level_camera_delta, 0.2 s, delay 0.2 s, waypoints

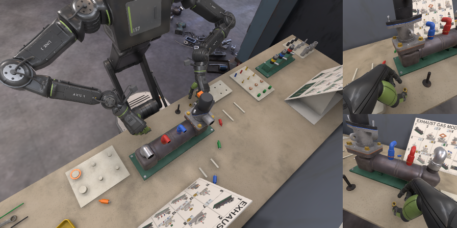R -69 778 410, 35 90 26, 59 0 -81, 14, tips 15 26 124, 16 66 125, 6 43 74, -10 40 66, -21 39 60. L 160 777 574, -35 90 -26, -59 0 81, 14, tips 15 -27 124, 15 -68 126, 7 -43 74, -10 -40 66, -22 -39 60. Base. Camera 821, 5 85 53, 100 -6 0

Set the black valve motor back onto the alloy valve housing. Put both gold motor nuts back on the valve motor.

R503505501500500500501t500500500i500500500m500500499l500500499 L498506499500500500499t500499500i500502500m500500501r500500500l500500500 B501500500
